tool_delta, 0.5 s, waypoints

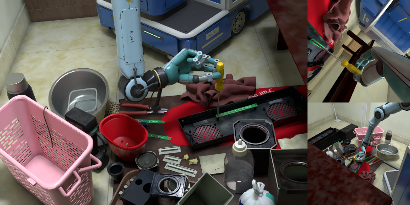R 116 777 1029, 97 -1 -24, 24 3 97, 17, tips 18 40 147, 29 75 150, 7 74 150, -12 51 66, -26 49 61. Camera 1002, -6 65 76, 100 10 0

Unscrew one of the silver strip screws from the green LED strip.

R500503500540502500485t505529488i497482493m500485493r500500500l501499501
